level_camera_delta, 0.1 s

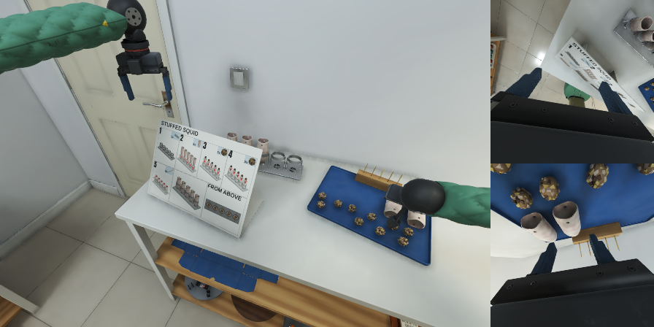R 515 546 477, 39 72 57, -83 0 56, 63. L -299 262 658, 0 100 0, 100 0 0, 110. Base. Camera 637, 0 63 78, 100 0 0

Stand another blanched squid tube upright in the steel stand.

R500513500500500500500 L500499499500500500500 B500500500
